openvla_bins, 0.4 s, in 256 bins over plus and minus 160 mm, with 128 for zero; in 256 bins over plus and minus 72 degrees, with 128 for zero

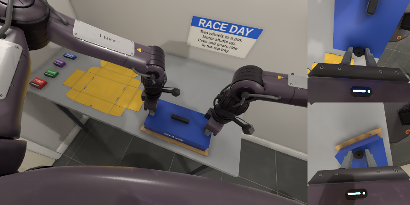R 234 112 593, 0 54 84, -64 65 -42, 34. L -3 30 646, 0 54 84, -22 82 -53, 34. Base. Head 7 57. Camera 645, 0 -54 -84

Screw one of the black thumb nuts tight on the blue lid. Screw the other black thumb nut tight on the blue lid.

128 128 128 128 82 57 79 128 128 128 128 82 57 78 128 128 128 128 128
